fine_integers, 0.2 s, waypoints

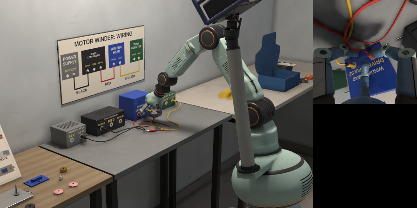R 589 -13 842, 55 0 -84, 74 46 49, 29, tips 0 -23 133, 19 11 132, -19 11 132. Base. Camera -852 1686 1616, 60 -74 -31, -78 -63 0
58923,-1281,84241,13566,22355,4096,2868,0,-2345,13290,1916,1120,13223,-1860,1052,13212,0,0,0

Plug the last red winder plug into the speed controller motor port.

57038,-897,86048,12609,23076,3795,3016,0,-2287,13284,2029,1205,13230,-2001,1145,13221,14,17,-2
